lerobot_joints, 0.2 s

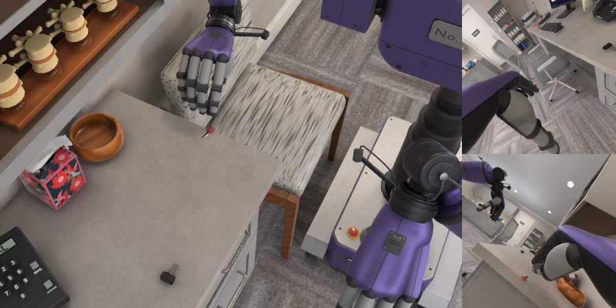R joints 4 126 -79 137 82 81 -10, 432 -606 72, 73 21 -65, 63 18 76, 0, tips 25 73 217, 37 92 219, 7 92 219, -21 92 213, -49 95 191. L joints 73 3 -54 102 26 -114 62, 762 -48 107, 0 0 -100, -100 0 0, 168, tips 26 19 216, 37 -182 218, 7 -183 219, -22 -184 213, -49 -181 180. Torso joints 296. Camera 1286 -82 1214, -52 -28 -81, -47 88 0
{"right_j1.pos": 4.2, "right_j2.pos": 126.4, "right_j3.pos": -79.0, "right_j4.pos": 137.5, "right_j5.pos": 82.0, "right_j6.pos": 80.5, "right_j7.pos": -10.4, "right_grip.pos": 0, "right_thumb_x.pos": 24.6, "right_thumb_y.pos": 72.8, "right_thumb_z.pos": 216.6, "right_index_x.pos": 37.2, "right_index_y.pos": 92.1, "right_index_z.pos": 219.3, "right_middle_x.pos": 7.2, "right_middle_y.pos": 91.8, "right_middle_z.pos": 218.7, "right_ring_x.pos": -21.5, "right_ring_y.pos": 92.2, "right_ring_z.pos": 212.7, "right_little_x.pos": -48.6, "right_little_y.pos": 95.2, "right_little_z.pos": 191.2, "left_j1.pos": 73.0, "left_j2.pos": 3.2, "left_j3.pos": -54.1, "left_j4.pos": 102.2, "left_j5.pos": 25.9, "left_j6.pos": -114.3, "left_j7.pos": 61.6, "left_grip.pos": 100, "left_thumb_x.pos": 26.5, "left_thumb_y.pos": 18.6, "left_thumb_z.pos": 216.2, "left_index_x.pos": 36.8, "left_index_y.pos": -182.5, "left_index_z.pos": 218.3, "left_middle_x.pos": 7.0, "left_middle_y.pos": -183.1, "left_middle_z.pos": 219.2, "left_ring_x.pos": -21.9, "left_ring_y.pos": -184.0, "left_ring_z.pos": 212.8, "left_little_x.pos": -49.0, "left_little_y.pos": -180.9, "left_little_z.pos": 179.9, "t1.pos": 296.4}

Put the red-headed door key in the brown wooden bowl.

{"right_j1.pos": 4.2, "right_j2.pos": 125.5, "right_j3.pos": -79.4, "right_j4.pos": 137.1, "right_j5.pos": 81.6, "right_j6.pos": 81.0, "right_j7.pos": -10.7, "right_grip.pos": 4, "right_thumb_x.pos": 25.6, "right_thumb_y.pos": 62.8, "right_thumb_z.pos": 217.5, "right_index_x.pos": 37.2, "right_index_y.pos": 102.1, "right_index_z.pos": 220.3, "right_middle_x.pos": 7.2, "right_middle_y.pos": 101.8, "right_middle_z.pos": 219.7, "right_ring_x.pos": -22.5, "right_ring_y.pos": 102.2, "right_ring_z.pos": 213.7, "right_little_x.pos": -48.6, "right_little_y.pos": 106.2, "right_little_z.pos": 191.2, "left_j1.pos": 73.0, "left_j2.pos": 3.2, "left_j3.pos": -54.1, "left_j4.pos": 102.2, "left_j5.pos": 25.9, "left_j6.pos": -114.2, "left_j7.pos": 61.6, "left_grip.pos": 100, "left_thumb_x.pos": 26.5, "left_thumb_y.pos": 18.6, "left_thumb_z.pos": 216.2, "left_index_x.pos": 36.8, "left_index_y.pos": -182.5, "left_index_z.pos": 218.3, "left_middle_x.pos": 7.0, "left_middle_y.pos": -183.1, "left_middle_z.pos": 219.2, "left_ring_x.pos": -21.9, "left_ring_y.pos": -184.0, "left_ring_z.pos": 212.8, "left_little_x.pos": -49.0, "left_little_y.pos": -180.9, "left_little_z.pos": 179.9, "t1.pos": 296.4}
